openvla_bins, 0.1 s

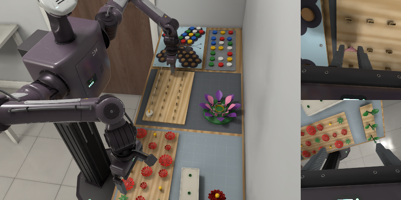R -58 232 907, 11 67 73, -40 70 -59, 110. L 135 -183 1700, 11 67 73, -23 73 -64, 27. Base. Camera 1191, -11 -67 -73

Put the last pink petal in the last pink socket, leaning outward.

128 128 128 128 128 128 255 128 128 128 128 128 128 52 128 128 128
